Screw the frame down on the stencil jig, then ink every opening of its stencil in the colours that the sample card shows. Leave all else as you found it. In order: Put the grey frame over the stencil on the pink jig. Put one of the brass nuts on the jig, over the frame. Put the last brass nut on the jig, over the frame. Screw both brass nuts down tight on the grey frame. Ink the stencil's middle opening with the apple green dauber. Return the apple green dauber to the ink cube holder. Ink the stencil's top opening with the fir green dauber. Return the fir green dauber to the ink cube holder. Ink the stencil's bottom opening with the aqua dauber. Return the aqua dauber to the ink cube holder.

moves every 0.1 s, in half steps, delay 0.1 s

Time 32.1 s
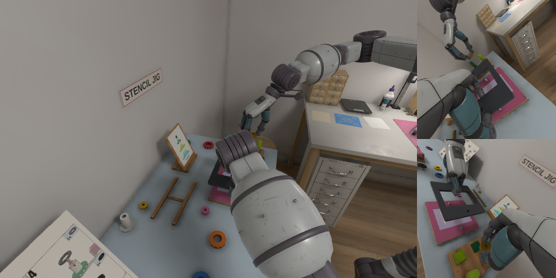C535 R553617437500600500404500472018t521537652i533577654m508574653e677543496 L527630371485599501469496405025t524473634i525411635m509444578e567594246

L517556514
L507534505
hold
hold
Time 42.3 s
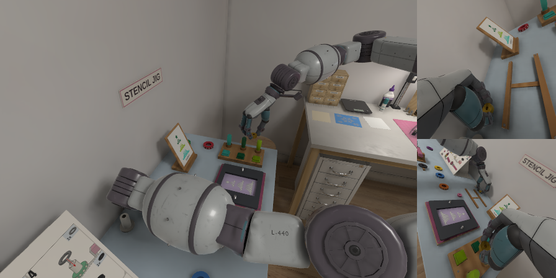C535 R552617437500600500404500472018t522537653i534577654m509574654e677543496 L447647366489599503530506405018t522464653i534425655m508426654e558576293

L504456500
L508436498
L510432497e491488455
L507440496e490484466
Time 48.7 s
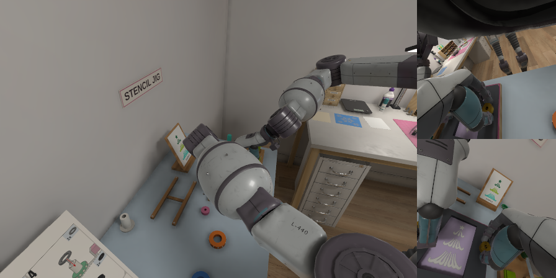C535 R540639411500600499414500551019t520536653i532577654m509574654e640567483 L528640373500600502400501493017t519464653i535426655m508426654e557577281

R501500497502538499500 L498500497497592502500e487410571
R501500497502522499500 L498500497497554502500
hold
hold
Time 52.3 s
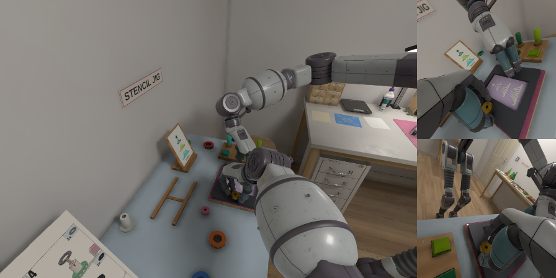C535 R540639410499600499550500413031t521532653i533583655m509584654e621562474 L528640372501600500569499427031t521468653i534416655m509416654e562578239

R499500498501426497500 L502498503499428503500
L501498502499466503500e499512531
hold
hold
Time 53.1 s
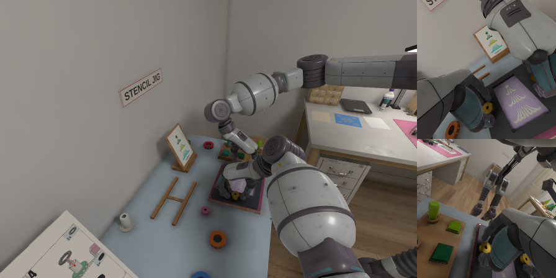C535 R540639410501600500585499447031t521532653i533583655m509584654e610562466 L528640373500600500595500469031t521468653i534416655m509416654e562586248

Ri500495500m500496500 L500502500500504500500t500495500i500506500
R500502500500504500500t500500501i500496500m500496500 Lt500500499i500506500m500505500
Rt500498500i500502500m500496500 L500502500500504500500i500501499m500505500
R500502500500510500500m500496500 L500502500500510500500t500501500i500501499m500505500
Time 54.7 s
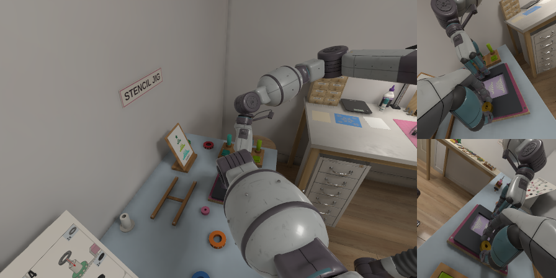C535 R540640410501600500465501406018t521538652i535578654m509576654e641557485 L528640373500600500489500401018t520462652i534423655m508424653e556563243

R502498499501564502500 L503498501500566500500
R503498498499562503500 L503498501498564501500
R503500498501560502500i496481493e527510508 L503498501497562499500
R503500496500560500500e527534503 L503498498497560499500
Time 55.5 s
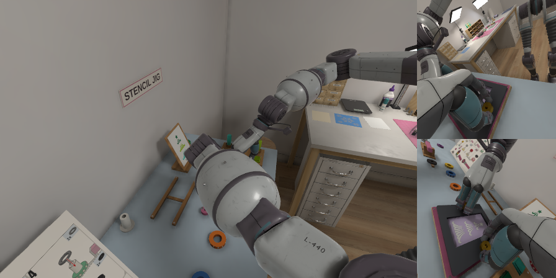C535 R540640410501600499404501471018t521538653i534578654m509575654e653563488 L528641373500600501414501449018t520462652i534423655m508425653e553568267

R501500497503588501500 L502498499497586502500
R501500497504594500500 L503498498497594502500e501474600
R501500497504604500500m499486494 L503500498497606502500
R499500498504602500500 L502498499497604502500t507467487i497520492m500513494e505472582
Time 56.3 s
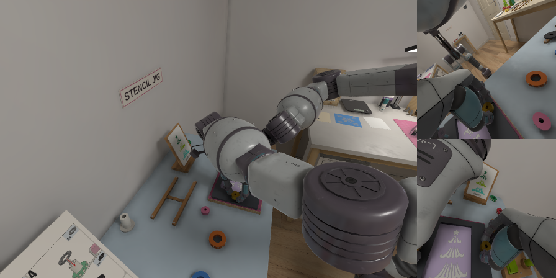C535 R540640410500600499430501571018t521538652i534578654m508575654e638581477 L528641374501600501415500552017t522463653i535424655m508426653e554561296

Rt504525492i498486496m500491496 L501498497498498501500t503476492i497514495m500508497
R498498501501496497500t501507498i499496499m500497499 L501498497498496501500t501493498i499504499m500502499
Rt500499500i500501500m500501500 L501498497498496501500t500501500i500499500m500499500
R498498501502496499500 L501498497498496501500
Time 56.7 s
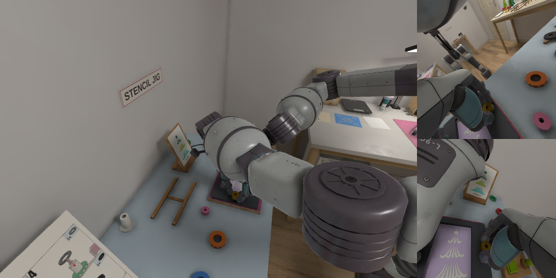C535 R540639410500600500429500571019t521537653i534578654m508575654e637580477 L529640374501600501414500552019t522464653i535423655m508426653e554561296

R500498500500496500500i500501500m500501500 L499496498498496501500i500499500m500499500
R500498500500488500500t500501500i500501500m500501500 L499498498498488501500t500499500i500499500
R500498500500452500500t500498500i500504500m500503500e534466529 L499498498500452500500t501502500i500497500m500497500e497510470
R500500500500412500500t500497500i500505500m500507500 L499500498500412500500t500504500i499493500m500493500
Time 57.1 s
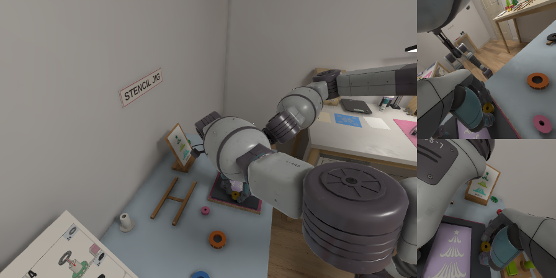C535 R540639410500600500426500568024t521534653i534580655m508577654e638580477 L529640374500600500412500548023t521466653i535421655m508424654e554561295

R503498501497396499500i500503500m501507500 L498498497500396500500i499495500e493522410
R503500501496400500500m501504500 L501502497500400500500t500501500m501496501
R501498502496410500500 L499498498502410499500t500498500m501498501e499516400
R499500503496422500500 L499500498503420498500t500498500i500501499
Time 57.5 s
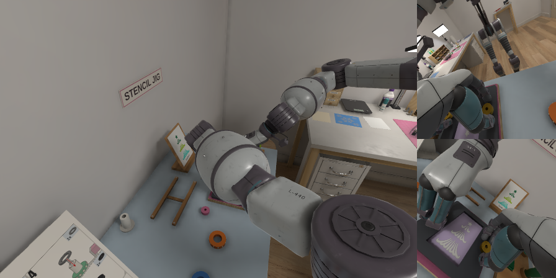C535 R540639410501600501400501509032t521532653i534584655m508584654e650569486 L528640373499600499401499486033t521470653i534416655m508417654e553565280

R498500501496430500500t500501500e510460513 L497500499503428501500
R500502500496432500500 L499500498503432501500
R499498503496434500500 L499498498503434501500e506500421
R499500503497436499500 L499500498502434499500
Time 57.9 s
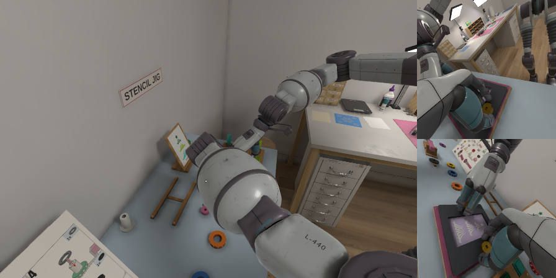C535 R540639410501600501409501458031t521532653i534584654m509584654e652562488 L528640373500600499422499438031t521468653i534417654m509416655e554568263

R498500501497438499500e476490495 L500500500502436499500
R500502500497436499500 L500500500503436501500e506478437
R498500501497436499500 L499498498503436501500e502462442
R499500498497434499500e459510484 L499498498503434501500
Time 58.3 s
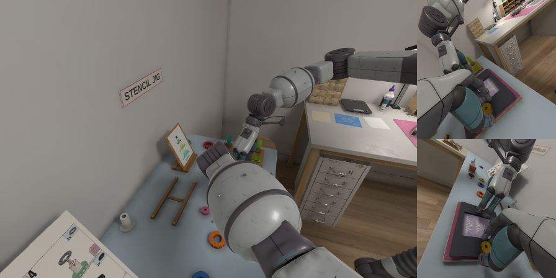C535 R540639410500600501437501422031t521533653i534584654m509584654e648560488 L528640373500600499457499410031t521468653i534417654m509416655e555565250

R502500499499434498500 L499502498501434502500
R499498498499436498500 L500500500501436502500
R499500498499438498500e447510475 L502498499503440501500e508492473
R499502498499438498500 L503500501503440501500e517538472
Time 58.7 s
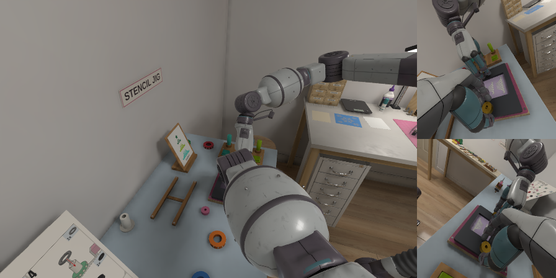C535 R540639410499600500478500402031t521533653i534584654m509584654e640563484 L528640373500600499502499400031t521468653i534417654m509416655e554557242

R500500500501438497500 L503500501501440502500e524574477
R502500499501432497500 L500500500501432502500e532602487
R500500500502422499500 L500500500499420503500e529600502
R499500498502412499500 L498500501499412503500
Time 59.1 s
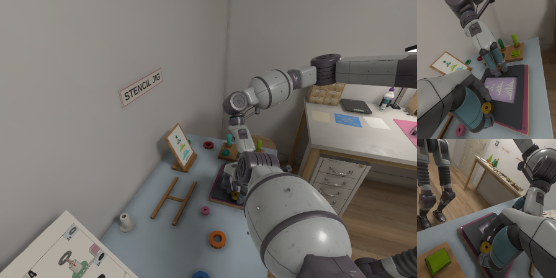C535 R540639410500600499523500403031t521533653i534584654m509584654e629564478 L528640373501600500545499411031t521468653i534417654m509416655e559569238

R499500498501404497500e418502443 L497496504499404503500
R499498498501402497500 L499498503499402503500
R499498498501430497500 L501498502499430503500
hold
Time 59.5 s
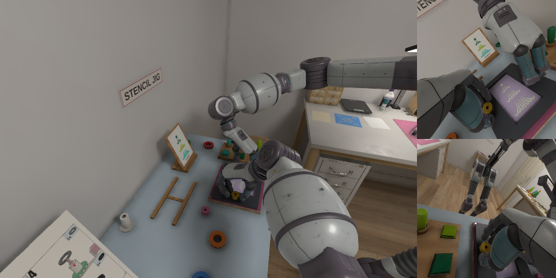C535 R540639410499600499577500436031t521533653i534584654m509584654e614565468 L528640373502600501590499457031t521468653i534417654m509416655e562583245

L498498501497494504500
hold
hold
Rt500501500i499499500m500499500 L500500500t500499500m500502500
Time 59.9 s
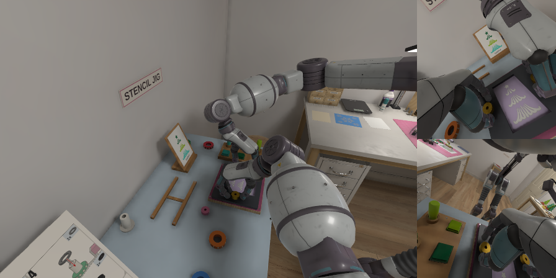C535 R540639410500600499585499447031t521533653i534584654m509584654e611565466 L528640373500600500595500469031t521468653i534417654m509416655e562586248

R500502500500502500500t500504500i499495500m500496500 L500502500500502500500t500496500i500503500m500505500
Rt500504500 L500502500500504500500t500496500m500505500
R501502502500504500500t500504500i500495500m500496500 L500502500500504500500t500496500i500503500m500505500
Rt500499500i500495500m500496500 L500500500500504500500t500501500i500504501m500505500
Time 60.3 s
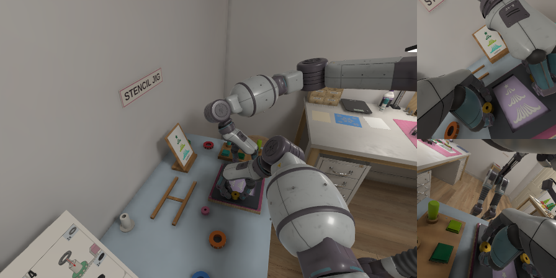C535 R540639410500600500584499446026t521534653i533580655m509581654e611565466 L528640373500600500595500468025t521466653i534419654m509420655e562586248

R500502500500510500500i501500500m500496500 L499502498500510500500m500501500e497488490
R500502500502544499500i500501500m500496500e529498523 L500502500500544500500t500499500i499500500m500501499e495472466
R500502500503582501500t501508498i499496499m500498499 L502502499500580500500t501485497i499505498m499507497
R501500502500596500500t502522494i498488497m500492496e574498555 L502500499501594497500t503472491i498512495m499513494
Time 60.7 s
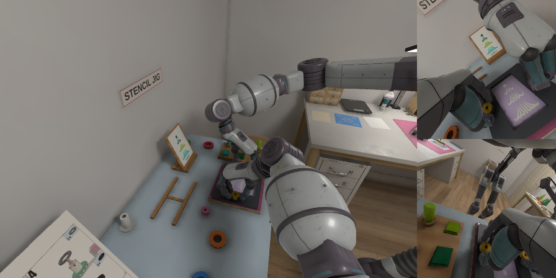C535 R540640410501600500577500436024t521533653i534579655m509577655e614565468 L528640373500600499590500455024t521467653i534421655m509422655e562583245

R501498502498592501500t504534488i498482494m499486493 L502498499501592497500t503464486i498518493m499518492e488438463
R501498502498584501500t505536486i497481493m499484492 L503498501503586498500e477408483
R501498502499574503500m499484493 L503498501503574498500i497518494m499518492e469392501
R503498501499566503500i496481493 L503498501503564496500e470404517
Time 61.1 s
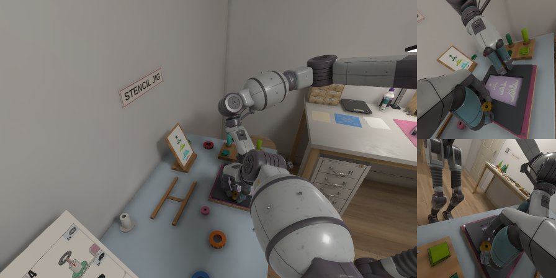C535 R540640410501600501523501403019t520537652i535577655m508576653e628564477 L528641373499600499545499410018t522462653i535422654m508424654e559569238

R503498501499562503500 L500498500501558497500
R500498500499560503500t506535487e550480527 L500498500501558497500e494492522
R502498499499562503500 L502498499501562497500e495510528
R502498499499564503500 L503498501502566499500
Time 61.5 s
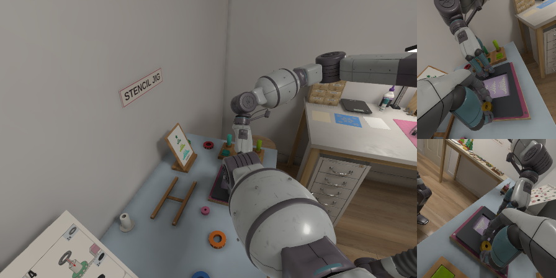C535 R540640410501600501478501402018t520538652i534577655m508576653e639562484 L528641373500600500502500400018t521461653i534422654m508424654e555558241

R503500501501566502500 L504498503500568500500e495528544
R503500501500566500500 L504498503500566500500
R502498499500566500500 L504498503499566498500
R502500499501564502500e530508508 L505498502499564498500e493512566
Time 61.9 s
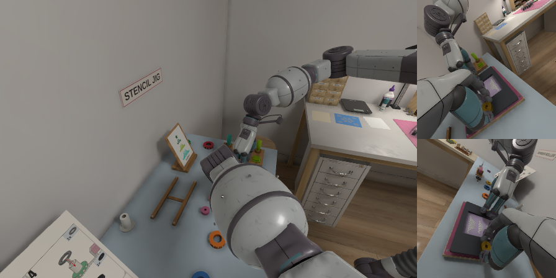C535 R540640410501600500437501423018t521538653i534577655m508575653e647558488 L528641373499600501457500410018t521461653i534422654m508424654e554563250

R502500499501562502500e529532502 L505498502497564499500
R503500498501566502500t505535486m500487494e528554496 L505498502498568501500
R503500498501572502500e519564489 L504498500498572501500
R502500499503576501500 L504498500497576499500
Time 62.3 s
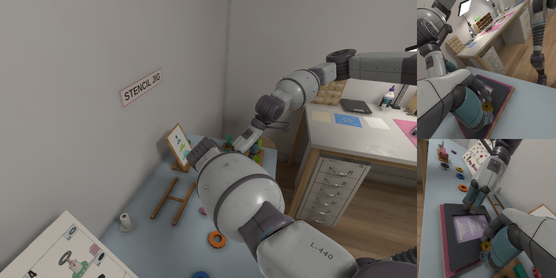C535 R540640410501600500409501459018t521537653i534577655m508575653e653563488 L528641373500600501421501438018t521462653i534423654m508425654e553565263

R502500499503582501500 L504498500497582499500e497488598
R502500499503588501500 L504498500497588502500
R502500499504594500500 L504498500497596502500e506478600
R500500500504602500500 L504498500497604502500
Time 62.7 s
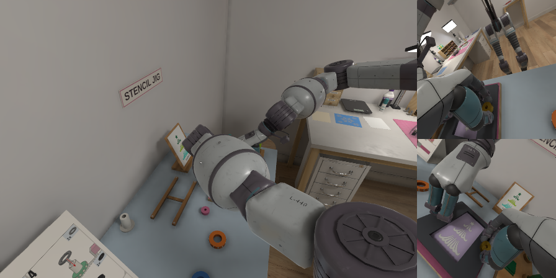C535 R540640410501600498401501515018t520538653i534577655m509576653e651573485 L528641373500600502400500491018t521462653i534423654m508425654e552563281

R500500500504600500500e419550445 L504498500497600502500e509474582
R502498499503564498500 L503498498497564502500
R500498500505524497500 L502498499
Lm500514493
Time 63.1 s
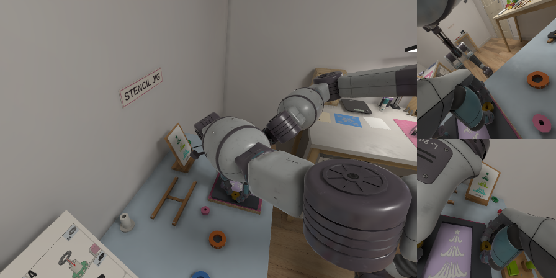C535 R540640410499600498429501570018t520537653i534577655m509576653e639582476 L528641374501600501414500551017t522463653i534423654m508426653e554559296

hold
Rt504525492i497486495m500490496 Lt501475491i498512496m500510495
Rt501508498i499496499m500497499 L502496499t500492498i499503499m500503499
R501498502500498500500t500499500i500501500m500501500 L502496499498498501500t500501500i500499500m499500500
R501498502500496500500 L502496499498496501500m500499500
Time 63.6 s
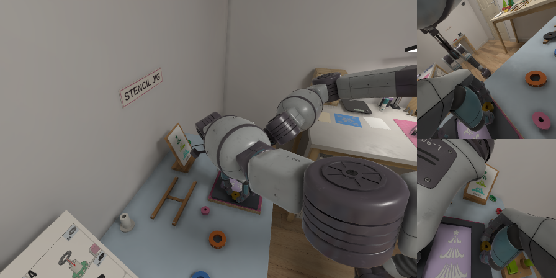C535 R540640410500600500430500571020t521537653i534577655m509576654e638583476 L528641374500600501415500552019t522463653i534422654m508426654e554559297

Ri500501500m500501500 L502496499498496501500i500499500
R500498500501496497500t500500499 L501498497498496501500t500500499m500499500
R500498500499486498500t500498500i500503500m500503500 L499500498500486500500t500502500i500497500m500497500
R499500498500448500500t500496500i499506500m500506500 L499500498500446500500t500503500i500495500m500493500e495512462
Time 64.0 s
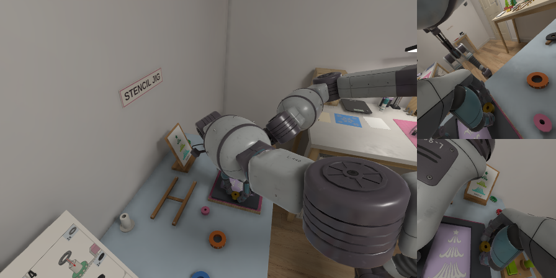C535 R540639411500600500428500569024t521534653i535579655m509578654e639582476 L529640374500600500414500550023t522466653i534421654m507424654e554559296

R502500499498410501500e565444551 L498500497500408500500t499502500i499496500m501493500
R503498501498396501500t501499500i500502499 L498498497500396500500t499501500
R500496500496400500500 L501498497500400500500e494518400
R500500500496410500500i500499500 L499500498502410499500t500499500
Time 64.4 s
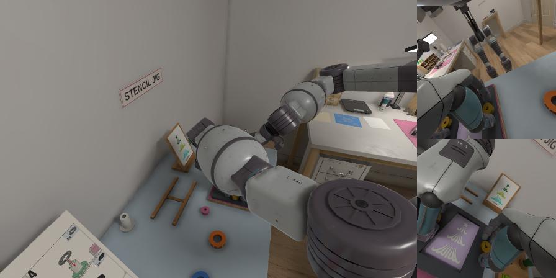C535 R540639410501600501403501525033t521531653i534584655m509583654e648574484 L528640373500600499400500501031t522469653i534416654m508417654e553562285

R499498503496418500500t500501500 L499500498502418499500e501510403
R501502502496424500500e508456514 L499502498502424499500m501500500
R497498502496428500500e490444510 L499498498503428501500
R497496502497434502500e478446506 L499498498504432500500
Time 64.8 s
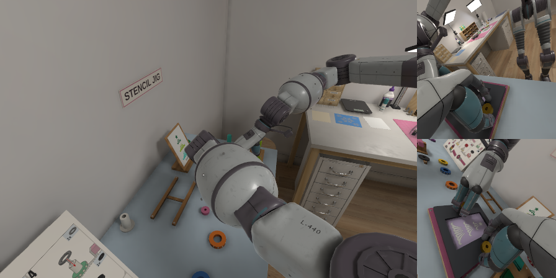C535 R540640410501600501406502465031t521532653i534584655m509583654e653565488 L528640373500600498417499444031t521468653i533416654m509417654e552564267

R498498501496438500500 L501500497504436500500
R498500501497438499500 L499502498502438499500e507490434
R498500501497438499500 L498498501501438502500e503464443
R498500501497438499500 L500498500501438502500e500452452
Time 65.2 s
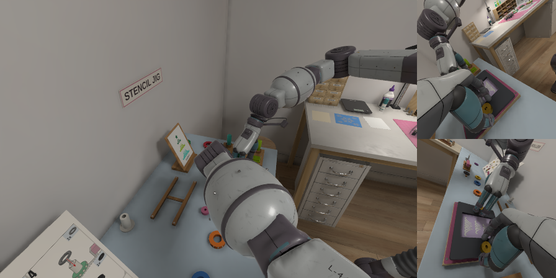C535 R540639410500600501431501427031t521532653i534584655m509583654e649558488 L528640373500600499451499413031t521468653i533416654m509417654e554563252

R500500500499438498500 L501500497503438501500
R499500498499438498500 L501500497503438501500e499448469
R499500498499440498500 L501500497500440500500
R500500500499442498500 L502498499500444500500e503478480
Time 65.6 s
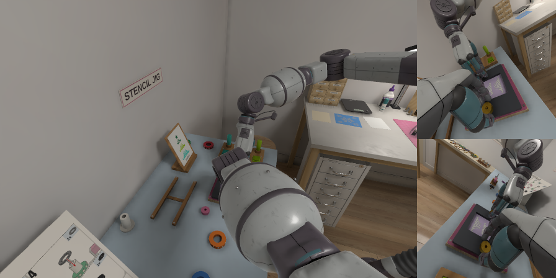C535 R540639410500600500469500405031t521532653i534584655m509583654e642561485 L528640373500600499493499400031t521468653i533416654m509417654e553553244

R500500500499444498500 L503500501501446502500e510526474
R501502497501446497500 L503502501501446502500e517562472
R499502498501440497500e441504469 L500500500501440502500e524590477
R499500498502428499500 L499500498501428502500e525600488
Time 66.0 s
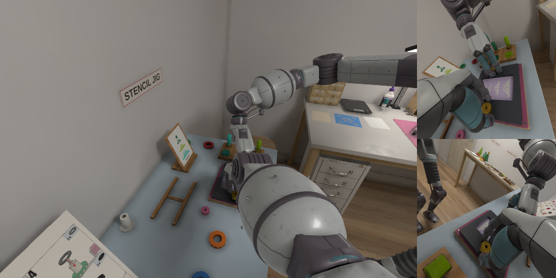C535 R540639410500600499508499400031t521532653i534584655m509583654e633564480 L528640373501600499532499405031t521468653i533416654m509417654e555555240

R499500498500418500500 L497502499499420503500
R500500500501408497500 L498498501499410503500
R498498501501400497500e419494442 L499498503499400503500e504556557
R499498498502418499500 L501500502499416503500
